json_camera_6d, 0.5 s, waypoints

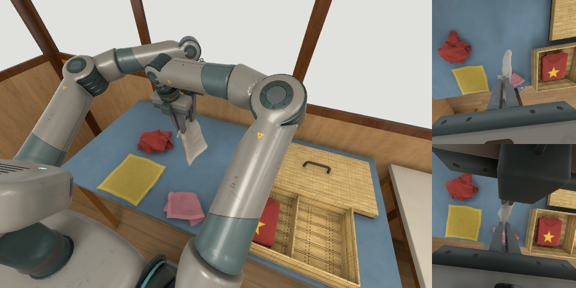R -134 -57 753, 6 57 82, 93 27 -26, 8. L -106 -108 802, -7 79 60, 92 28 -26, 8. Base. Camera 1658, 1 -69 -72
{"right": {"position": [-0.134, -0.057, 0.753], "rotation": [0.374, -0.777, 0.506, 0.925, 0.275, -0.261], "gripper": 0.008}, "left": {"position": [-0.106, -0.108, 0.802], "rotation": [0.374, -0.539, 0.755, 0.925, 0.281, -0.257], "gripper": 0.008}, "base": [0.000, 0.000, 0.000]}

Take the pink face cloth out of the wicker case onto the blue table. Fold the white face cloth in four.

{"right": {"position": [-0.132, -0.057, 0.753], "rotation": [0.374, -0.778, 0.506, 0.925, 0.275, -0.260], "gripper": 0.004}, "left": {"position": [-0.105, -0.107, 0.801], "rotation": [0.374, -0.539, 0.755, 0.925, 0.282, -0.256], "gripper": 0.006}, "base": [0.011, 0.066, -0.002]}
